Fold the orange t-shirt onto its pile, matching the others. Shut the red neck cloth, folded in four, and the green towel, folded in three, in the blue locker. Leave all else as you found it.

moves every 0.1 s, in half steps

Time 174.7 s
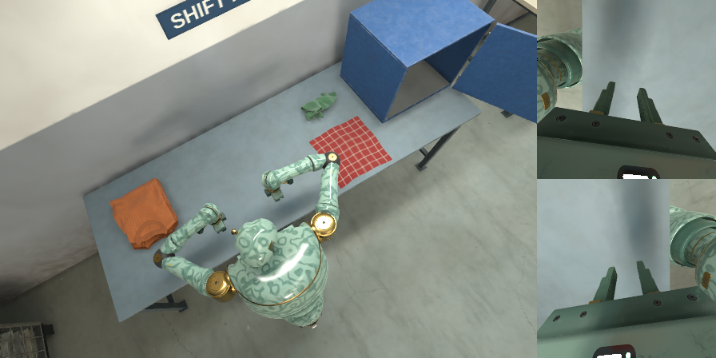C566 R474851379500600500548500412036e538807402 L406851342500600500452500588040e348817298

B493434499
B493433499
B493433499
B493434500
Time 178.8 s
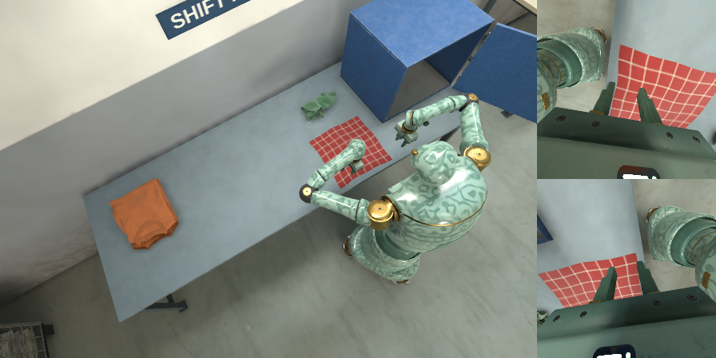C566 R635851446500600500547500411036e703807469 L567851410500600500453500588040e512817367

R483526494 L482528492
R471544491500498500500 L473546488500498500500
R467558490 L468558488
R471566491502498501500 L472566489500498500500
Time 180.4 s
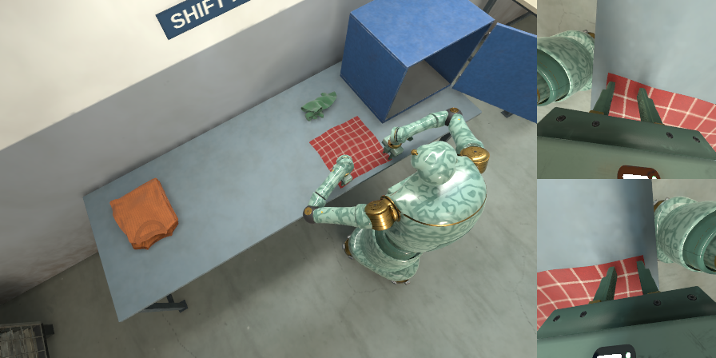C566 R626882443500600500548500412036e695830466 L558882407500600500452500588040e515842350

R503512499 L508510497
R503514499 L505514498
R503510499 L503512499
R503508499 L503506499
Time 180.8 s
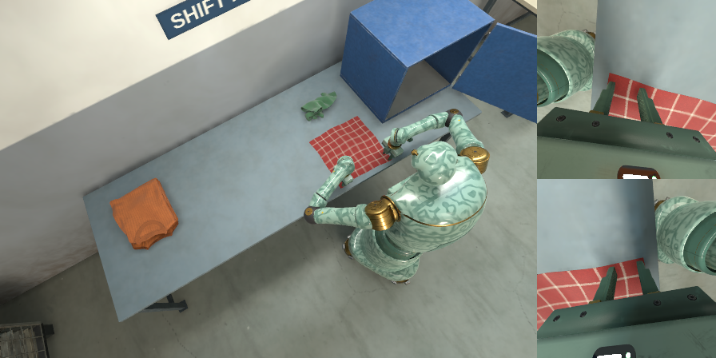C566 R627884443499600500548501412036e696831465 L559884406500600501452499588040e516843349

L503506499498500499497
R503506499
R503504499 L500504500
R502504501500500500497 L500504500500500500496
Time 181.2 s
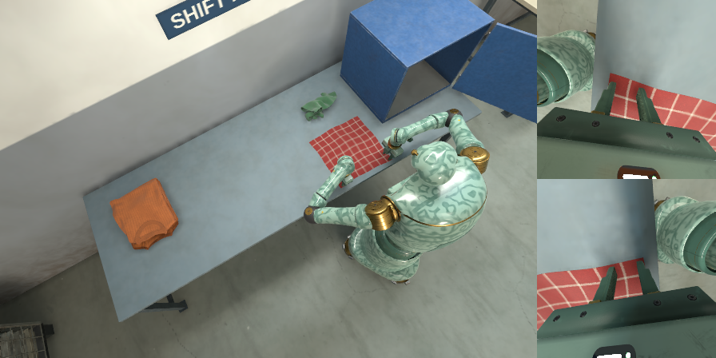C566 R627884443499600500548501412036e696831465 L559884406500600500452500588037e516843350

L499504502
R498504504500500500490 L498502504500500500494
R498504505
R498504505501498498495 L498504505500500500494
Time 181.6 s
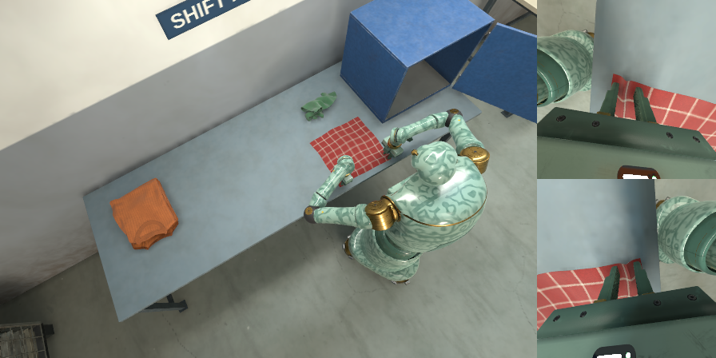C566 R626884444499600500548501412021e696831465 L559884407500600500452500588021e516843350

R498504505 L498504505
R498504505500500500495 L498504505500500500495
R498504505 L498504505
R498504505500500500495 L496504505500500500494
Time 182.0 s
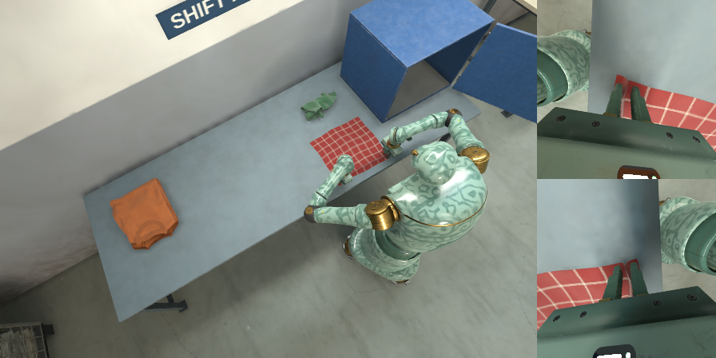C566 R626884444500600500549500413016e696831465 L559884408500600500452500588016e516843351

R498504505 L495504506
R498504505500500500497 L498504505500500500497
R498504505 L498504505
R498504505500500500495 L498504505
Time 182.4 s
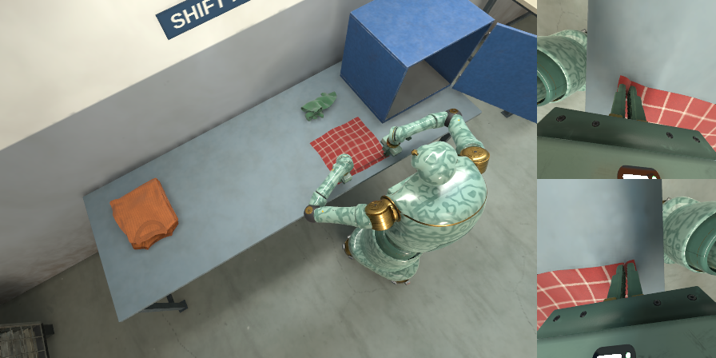C566 R625884445500600500549500413002e695831465 L558884409500600500452500588006e517843351

R497504507 L495504506
hold
R498504504 L497504503
hold
L499504502
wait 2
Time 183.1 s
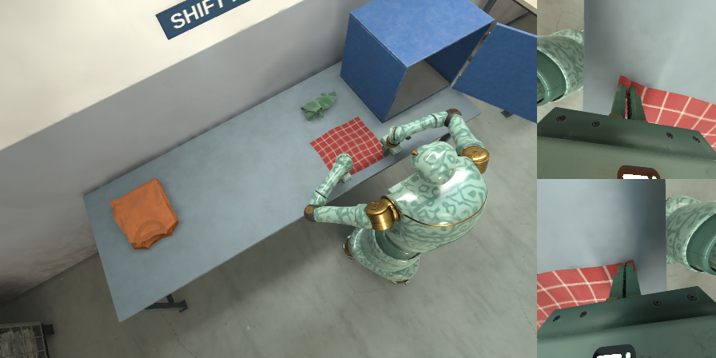C566 R625884446500600500549500413002e695831465 L558884410500600500452500588006e517843352

hold
R498494504 L499494502
R498482505502500501500 L496482505
R496464509504500502500 L495462506504500502495
R494448508504500502500 L495446506
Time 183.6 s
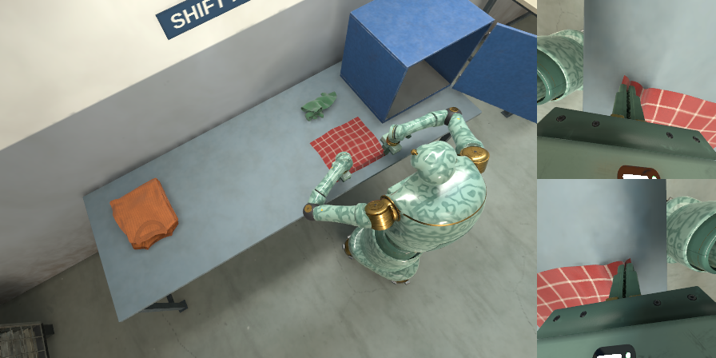C566 R624880447499600502549502413002e695828467 L557880411499600501452499588002e515840353

R493438510504500502500 L494438508505500502500
R493434510505500502500 L493434510505500502500
R494434508505500502500 L492434507505498502500
R492434507505500502500 L493432506504500502500e488456512
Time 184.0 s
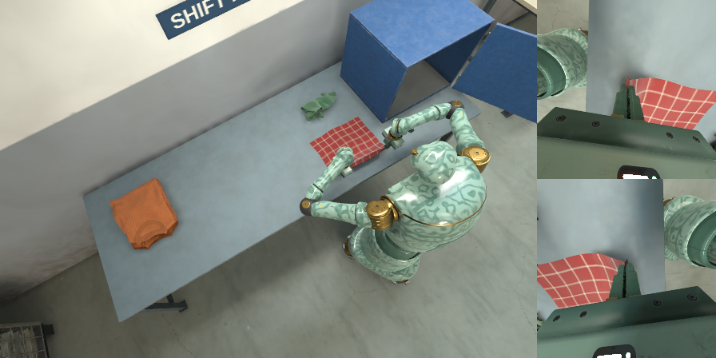C566 R623866450497600505548506413002e693818469 L555866413497600505451494587002e511830356

R493434506504500502500 L494434504504500502500
R494434504504500502500 L495434502505500502500
R496436500505500502500e491456505 L494434499505500502500
R495432498e488454503 L493432497504500502500
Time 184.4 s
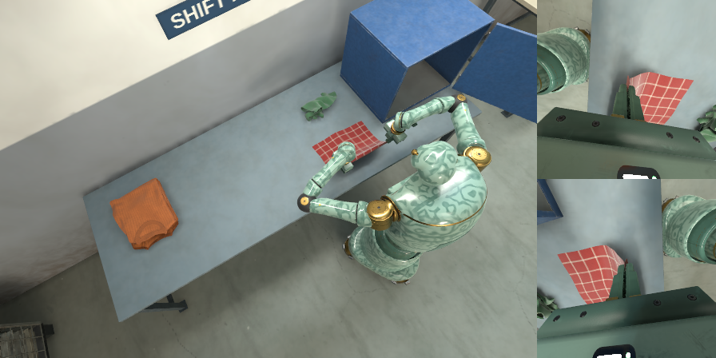C566 R621852451495599509548510413002e692807470 L554852413495599509452490587002e509820358

R492432494504500502500 L490432493504500502500
R488430492504500502500 L488428492504500502500e489432491
R487428490505500502500 L487428490504500502500
R485430489 L483428488504500502500
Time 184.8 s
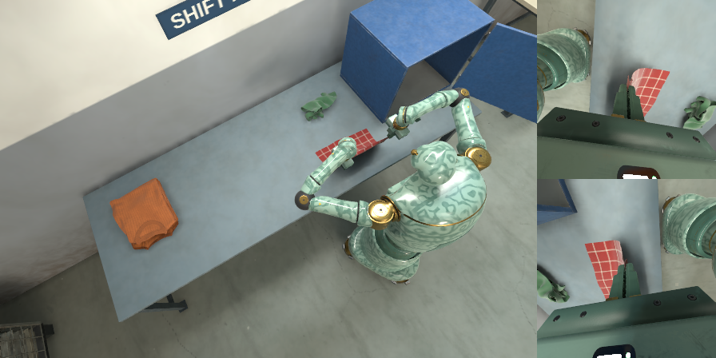C566 R619837449493599512548514413002e688795470 L551837412494599512452487587002e507806356

R482430487504500502500 L480430486505500502500e496436474
R478432486504500502500 L481432485505500504500e495434467
R479436484505500502500 L480436482503500503500e499442469
R477442483505500502500 L477440483504500502500e499454464
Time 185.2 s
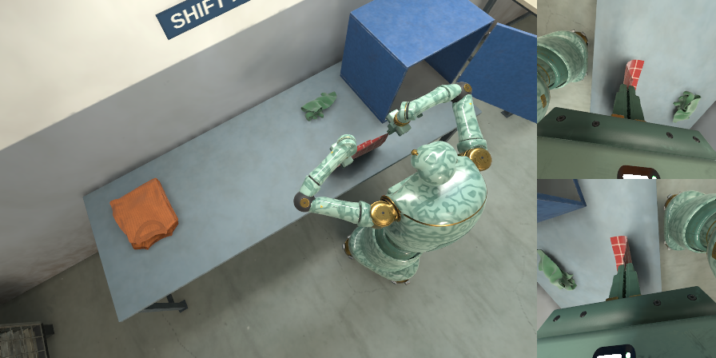C566 R614822446492599515548517414002e684783468 L547822408492599515452483586002e506793350

R475448482504500502500 L475448482504500502500e498460460
R474454480504500502500e484478491 L474454480504500502500e500468461
R471458476504500502500e468466483 L471458476504500502500e503476460
R468462474504500502500 L468462474503500503500e500482456
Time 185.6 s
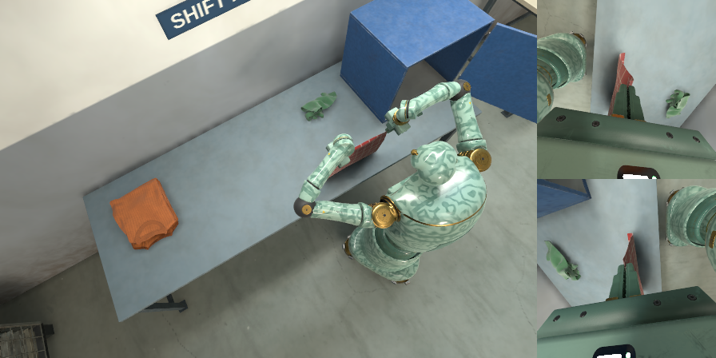C566 R610813442490598517548520414002e677774464 L542813405491598517452481586002e506786341

R462466467504500502500 L462466467503500503500e502484448
R458468466 L457468463504500502500e503488440
R454470462504500502500 L453470459504500502500e503498440
R449472457 L449472457e505500441
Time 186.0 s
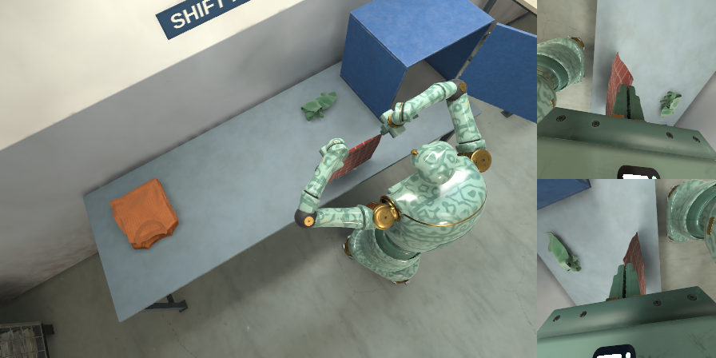C566 R600805435490598519547522415002e667767458 L532805397490597520453477585002e506784329

R450478455503500503500 L452478456501500503500e508498440
R455484460503500503500 L455482460503500503500e510498443
R466488469 L464488468e511498452
R477494479 L477494479e507500470
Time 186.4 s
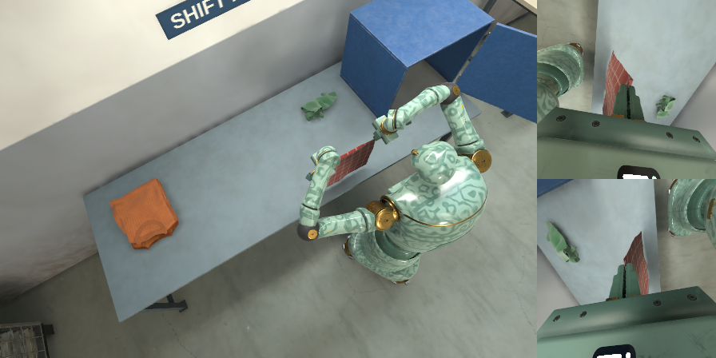C566 R590801426489597521547524415002e657762451 L522801388489597522453476585002e508784317

R489498491 L489496491e503500488
R497498497 Le501500498
hold
hold
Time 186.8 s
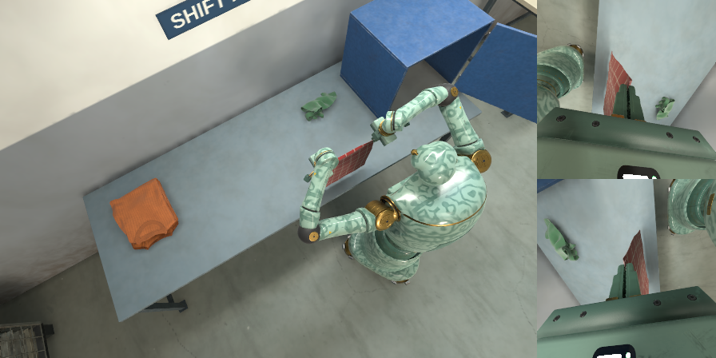C566 R588801425488597521547524415002e655762450 L521801387488597521453476585002e509784316

hold
hold
hold
hold
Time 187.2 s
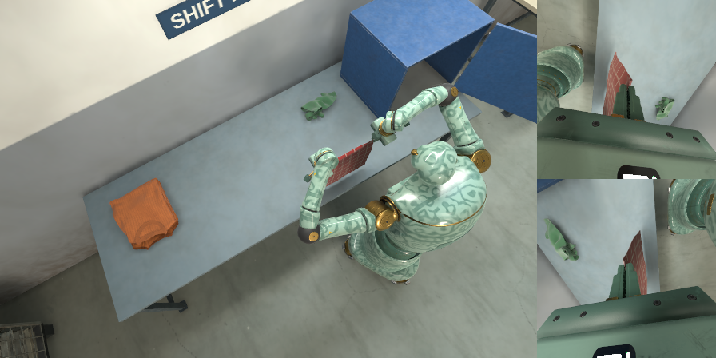C566 R588801425488597521547524415002e655762450 L521801387488597521453476585002e509784316

hold
hold
hold
hold
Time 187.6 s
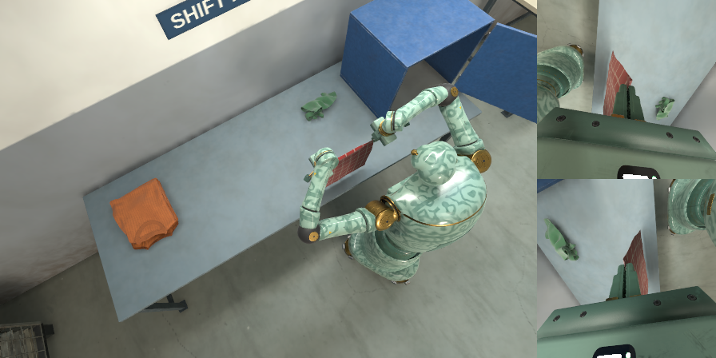C566 R588801425488597521547524415002e655762450 L521801387488597521453476585002e509784316

hold
R498504504 L498504504
R495512511502500501500 L496510509
R492520518 L492520518
R489526524 L487526525502500501500
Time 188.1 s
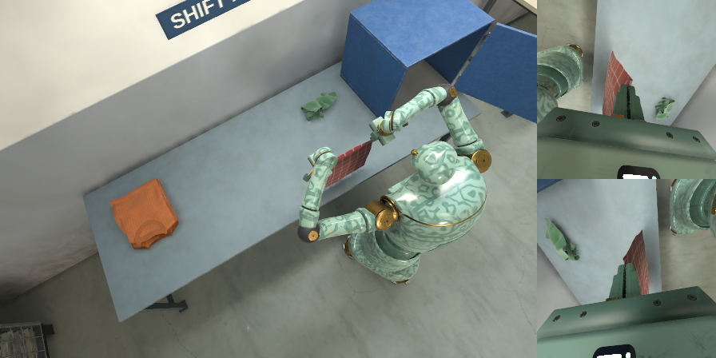C566 R587803427488597522547525415002e655764451 L520803389488597521453476585002e508785317

R485532528 L485530528
R484534530 L485532528
R485536528 L485536528
R485536528500498500500 L485536528500500500500
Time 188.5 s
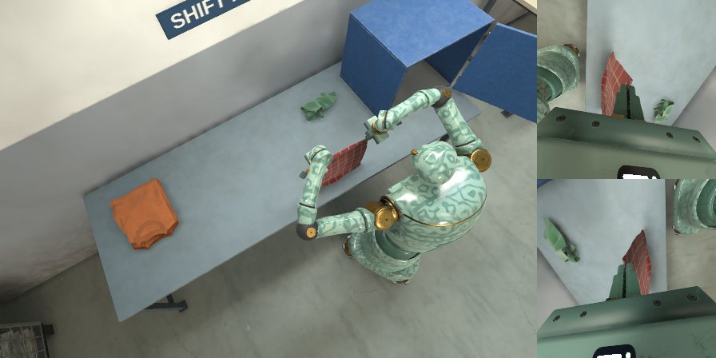C566 R584811433488597522547525415002e653771455 L516811396488597521453476585002e507787319

R485536528498498499500 L485536528
R485536528 L485536528498500499500
R485538528498500499500 L485538528
R485538528 L485538528498500499500
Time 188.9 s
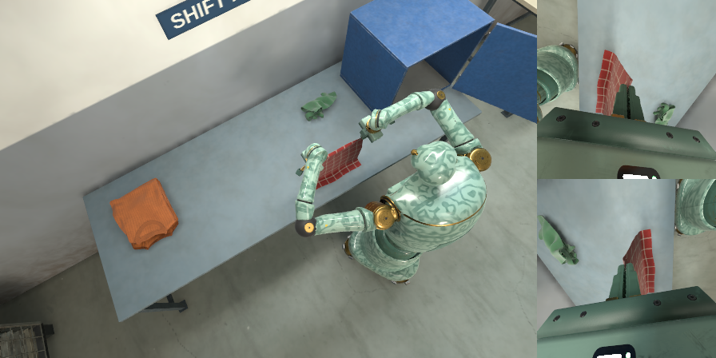C566 R580819439489597520548523415002e652779457 L513819402489597520453477585002e506788323

R483536528 L485538528
R484536526498500499500e490542507 L485536528499498497500
R486536527e489546506 L486536527
R485538528498500499500e491544505 L483536528500500500500
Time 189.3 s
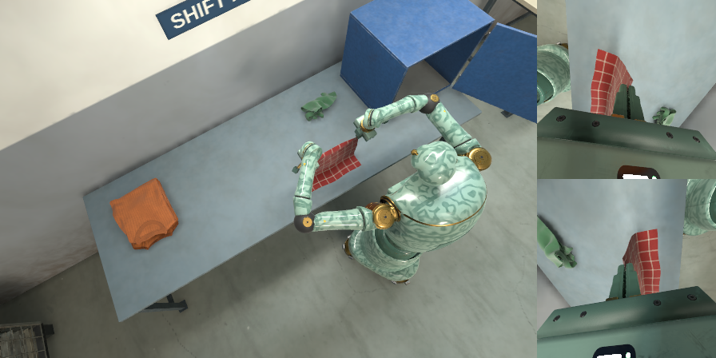C566 R577827445490598518548521415002e650788458 L510827408490598518452479585002e505790328

R485538528e492538503 L485536528498500499500
R485536528497500501500e495534502 L486536527498500499500
R485536528 L486536527498500499500
R485536528498500499500 L485534528498500499500
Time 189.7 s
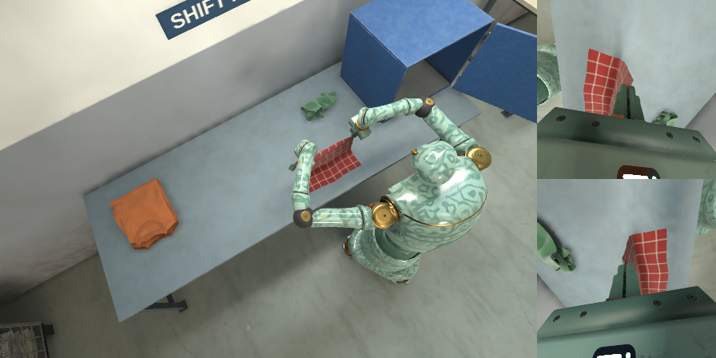C566 R574835452491598517548519414002e648796459 L506835414491598516452481586002e505792333

R485536528498500499500 L485536528498500499500
R485536528496500498500 L485536528498500499500
R485536528 L485536528498500499500
R483534528498500499500 L485534528498500499500e501506531
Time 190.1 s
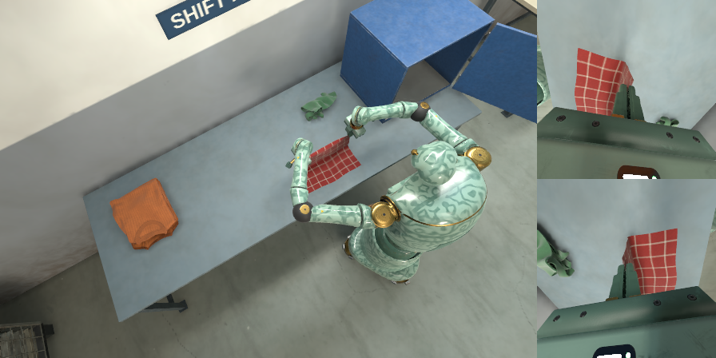C566 R570844458493599514548516414002e646802458 L503843420492599514452484586002e504794340

R483534528498500499500 L485536528496500498500e502506534
R485536528498500499500 L485536528e503506532
R485534528498500499500 L486534527498500499500
R487528525 L487528523498500499500
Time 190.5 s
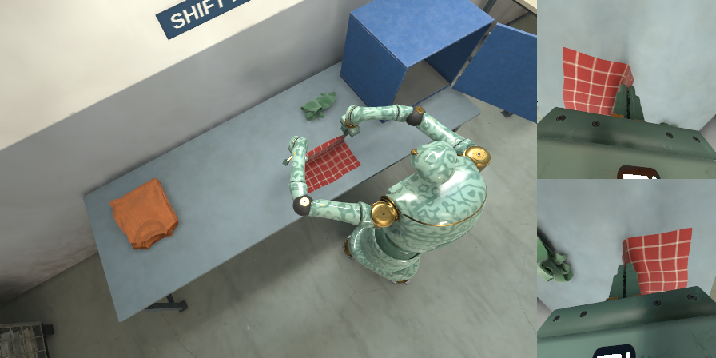C566 R567851464494599512549513414002e642807455 L499851427494599512452487587002e505795347

R490522517500500500500 L490522517
R493514510 L494514513
R498506505499502502500 L498506505500500500500
hold
